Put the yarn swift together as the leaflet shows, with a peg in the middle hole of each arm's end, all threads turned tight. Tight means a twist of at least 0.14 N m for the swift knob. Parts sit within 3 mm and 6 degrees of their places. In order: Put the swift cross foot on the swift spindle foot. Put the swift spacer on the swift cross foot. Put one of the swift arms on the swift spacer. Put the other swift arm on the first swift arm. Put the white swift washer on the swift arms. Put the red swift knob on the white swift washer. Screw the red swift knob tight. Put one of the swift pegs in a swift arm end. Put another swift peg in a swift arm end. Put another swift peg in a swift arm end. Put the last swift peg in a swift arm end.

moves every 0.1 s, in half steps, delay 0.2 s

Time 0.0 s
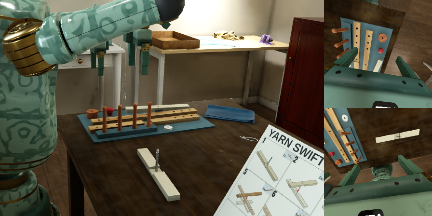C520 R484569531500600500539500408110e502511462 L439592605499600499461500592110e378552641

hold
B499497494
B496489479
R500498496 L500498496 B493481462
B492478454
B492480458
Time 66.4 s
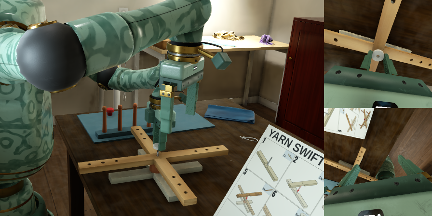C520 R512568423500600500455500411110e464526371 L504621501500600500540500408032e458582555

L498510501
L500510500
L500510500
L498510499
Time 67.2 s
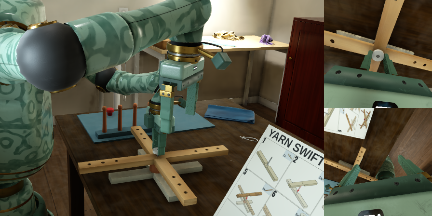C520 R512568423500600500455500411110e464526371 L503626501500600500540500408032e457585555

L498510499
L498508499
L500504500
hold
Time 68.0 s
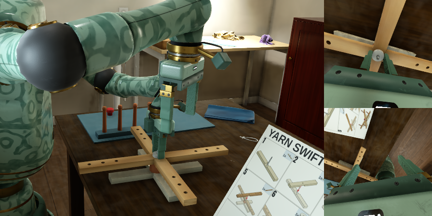C520 R512568423500600500455500411110e464526371 L503629501500600500540500408046e456586554

L499498502
hold
hold
hold
L497476503
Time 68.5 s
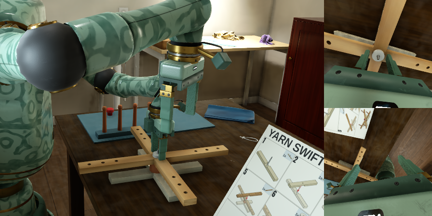C520 R512568423500600500455500411110e464526371 L503629501500600500540500408048e456586554

L492452512500498500500
L482438541500494500500
L470436571500488500500
L458442592500482500500e497466607
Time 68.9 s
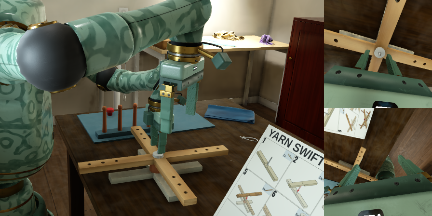C520 R512568423500600500455500411110e464526371 L501620505501600500542500409048e458582560

L452452605501478502500e485464616
L449460608501474502500e472464617
L448466612501472502500e460464615
L448474614499470502500e447468610
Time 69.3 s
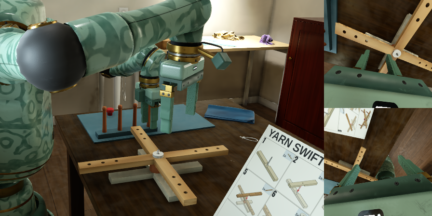C520 R512568423500600500455500411110e464526371 L494611523501600500553499415048e456577578

L448480614499468502500e434470604
L447488616501464502500e421476597
L447496616501464504500e410480587
L447504616501464502500e400486578
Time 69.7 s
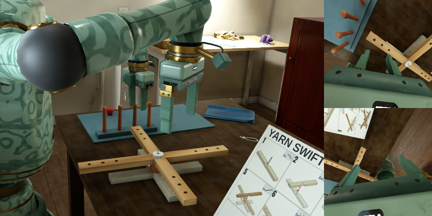C520 R512568423500600500455500411110e464526371 L481605550501600500573499432048e441570606

L445510616501464502500e392488568
L445516616499464502500
L448522614499466502500
L448532612502468501500
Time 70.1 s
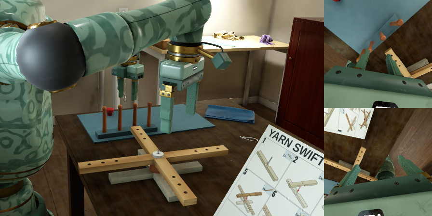C520 R512568423500600500455500411110e464526371 L470607574500600500589500453048e418567621

L449536610502470501500
L449542608502474501500
L452546605502476501500
L456552600500480500500
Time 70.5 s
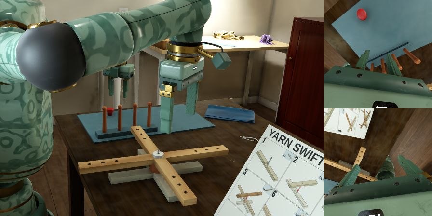C520 R511568423500600500455500411110e464526371 L460615597500600500597500474048e394561628

L459552588500484500500
L470546564502488501500
L481534538
L491518516
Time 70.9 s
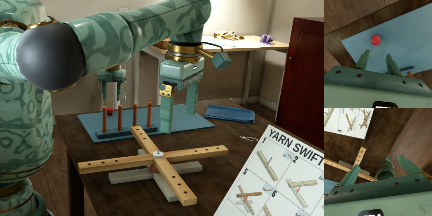C520 R511568423500600500455500411110e464526371 L451626616499600500599501487048e383552629

L496506505501498498500
hold
L501498498500500500500
hold
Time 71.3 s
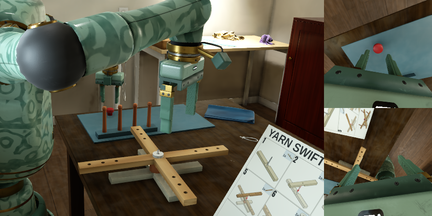C520 R511568423500600500455500411110e464526371 L450629618500600500599500488048e382551629

hold
L499514502
L498528506
L498544506
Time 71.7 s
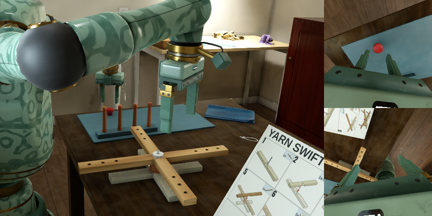C520 R511568423500600500455500411110e464526371 L451629618500600500599500488048e383552629

L498552506
L499546502
L499530502
L498514499
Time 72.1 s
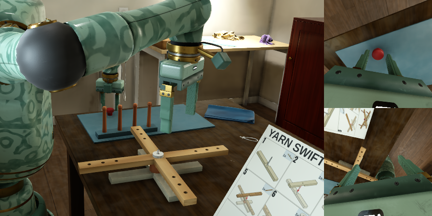C520 R511568423500600500455500411110e464526371 L450639619500600500599500488048e384558628

hold
hold
hold
L500498500498500499475
hold
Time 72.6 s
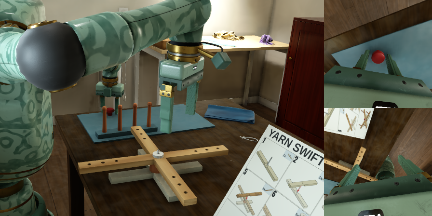C520 R511568423500600500455500411110e464526371 L450641619500600500599500488048e384559628

hold
hold
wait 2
L502476494500498500500
L506450485500494500500
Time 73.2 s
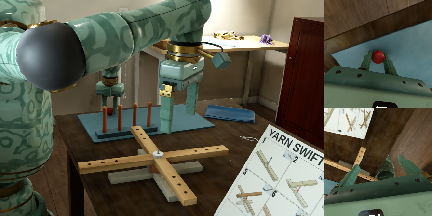C520 R511568423500600500455500411110e464526371 L450641619500600499599500488032e384559628

L516424465500484500500
L526410443500474500500
L534414422500464500500
L540424407500454500500
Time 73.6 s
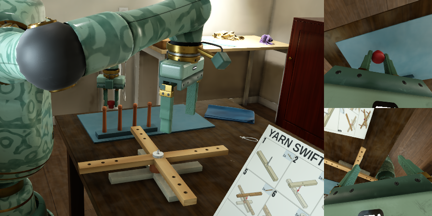C520 R511568423500600500455500411110e464526371 L454627612500600500600500499032e385555629

L545434398500442500500
L548442395498436499500
L548448393498430499500
L548456395498428499500
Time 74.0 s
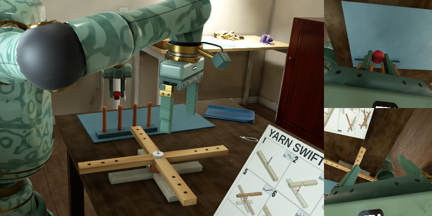C520 R511568423500600500455500411110e464526371 L463612592501600500592499538032e400563627

L545464398498426499500
L544470402498426499500
L541478403498426499500
L541484405498426499500
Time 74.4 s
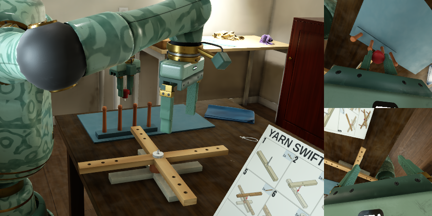C520 R512568423500600500455500411110e464526371 L473604570500600501560499580032e423562621

L541488405496424499500e587486447
L541492405496424499500
L541500403498426499500
L544506402499426498500
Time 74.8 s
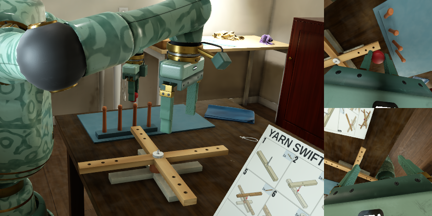C520 R511568423500600500455500411110e465526371 L481602550500600501509499600032e443558610

L545514398497426497500e568494419
L546520394497426497500e562502409
L549530391497430497500e556508401
L549540389497434497500e548514395
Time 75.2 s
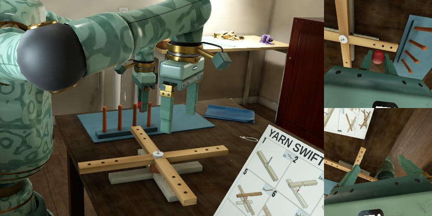C520 R511568423500600500455500411110e465526371 L491605529499600501456499590032e458555592

L546550394496442499500e535524396
L541554405496454499500e521530402
L529550431497468497500e510530426
L518536457499480498500e502524455
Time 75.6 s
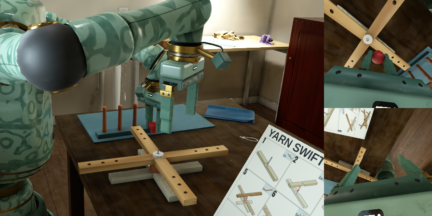C520 R512568423500600500455500411110e464526371 L501615507499600501423498563032e467558569

L507520481499490498500
L502506494
L500502500
hold
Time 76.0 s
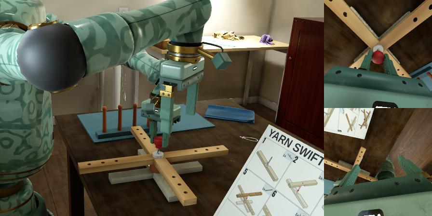C520 R512568423500600500455500411110e464526371 L504619501500600501417500556032e467561563

hold
L496504499
L496508499
L496510501
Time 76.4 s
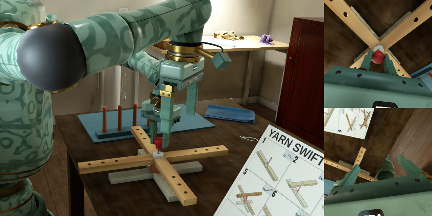C520 R512568423500600500455500411110e464526371 L503620501500600501417500556032e467562563

L498510499
L500510500
L500510500
L498510499
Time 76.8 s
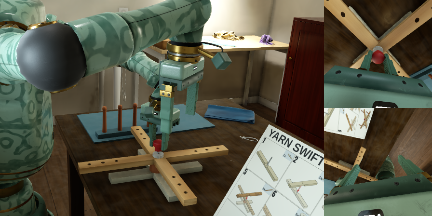C520 R511568423500600500455500411110e464526371 L503622501500600501417500556032e466563563

L498508499
hold
L498498499
hold
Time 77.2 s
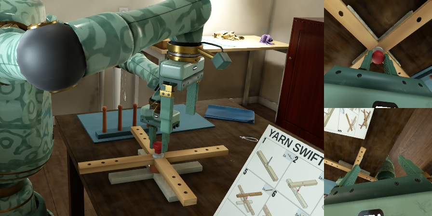C520 R512568423500600500455500411110e464526371 L503624501500600501417500556032e466564562

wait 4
L498498499500548500500
L498500499500598500500
L498500499500616500500
L500500500499618502500
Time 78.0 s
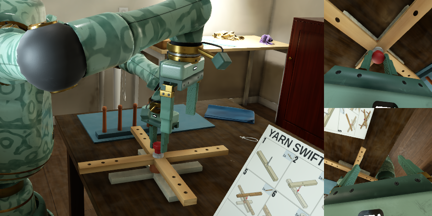C520 R512568423500600500455500411110e464526371 L503624501501600501441500581032e466565563

L498500499501616502500
L498500499502616501500e493522494
L498500499502618501500
L498500499502620501500
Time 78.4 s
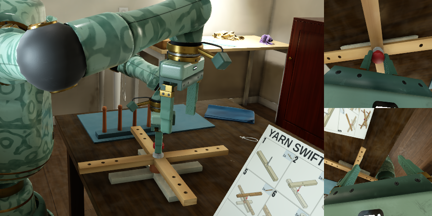C520 R512568423500600500455500411110e464526371 L503624501500600500513500599032e465567562

L500500500502618501500
L499500502502618501500
L498500501502616501500
L498500501502618501500e491518493
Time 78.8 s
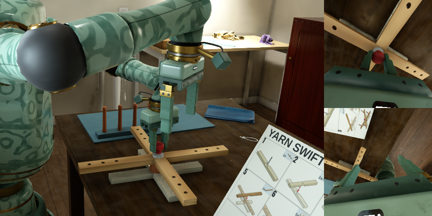C520 R511568423500600500455500411110e464526371 L503624501500600500590500544032e463572561

L498500499502618501500
L498500499500618500500
L498500499500616500500
L498500501502618501500
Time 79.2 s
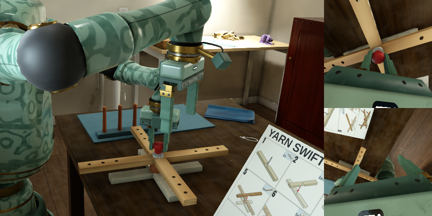C520 R512568423500600500455500411110e464526371 L503624501500600500591500459032e462575560

L498500501502618501500
L499500502502618501500e492516492
L500500500502618501500
L498500499502618501500
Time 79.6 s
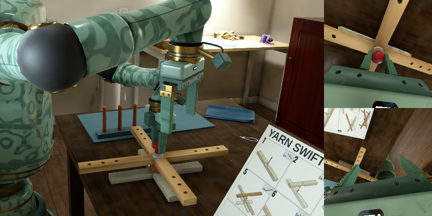C520 R512568423500600500455500411110e464526371 L503624501500600500538500407032e461577559

L498500499502618501500
L498500501502610501500
L499500502502570501500
hold
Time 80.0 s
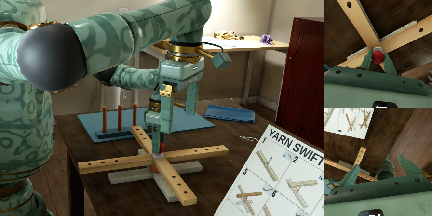C520 R512568423500600500455500411110e464526371 L503624501500600500446500416032e460580558

hold
hold
L498500499501452498512e498502499
L500500500501402498500
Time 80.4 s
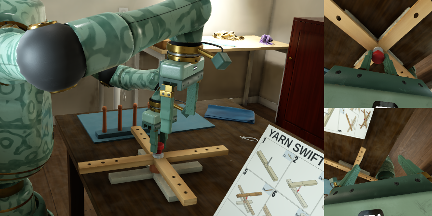C520 R512568423500600500455500411110e464526371 L503624501500600500436500423032e460580557

L500500500500384500500
L499500502500382500500
L498498499500380500500
L498498499501382498500
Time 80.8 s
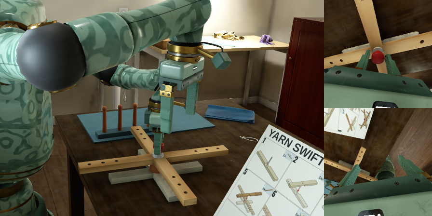C520 R512568423500600500455500411110e464526371 L503624501500600500498500400044e460579558

L500498500501382498500e503492503
L500498500498382499500
L500498500498382499500
L500498500500382500500
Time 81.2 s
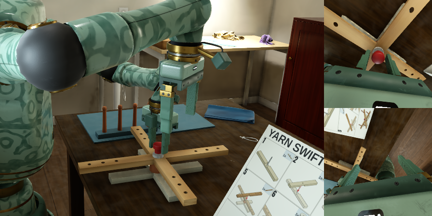C520 R512568423500600500455500411110e464526371 L503624501500600500583500444044e461576559

L498500499498382499500
L498500499498382499500
L498498501498382499500
L500498500500382500500e503490503
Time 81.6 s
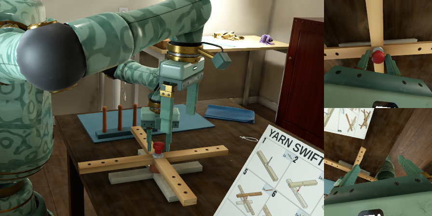C520 R512568423500600500455500411110e464526371 L503624501500600500596500527044e463573561

L500498500500384500500
L498500499498384499500
L498498499498382499500
L498498499498382499500
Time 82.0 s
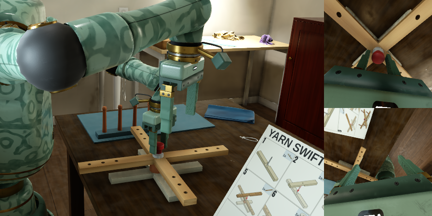C520 R512568423500600500455500411110e464526371 L503624501500600501541499591044e464570562

L500498500498382499500
L500498500498382499500
L499500502500382500500e504488501
L500498500500390500500
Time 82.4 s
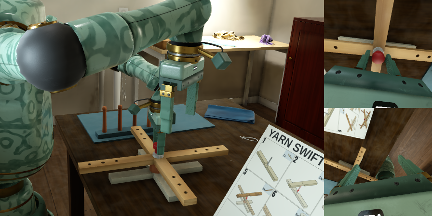C520 R512568423500600500455500411110e464526371 L503624501500600500456500590044e466566563

L498498499498432499500
L498498499498474499500
hold
hold
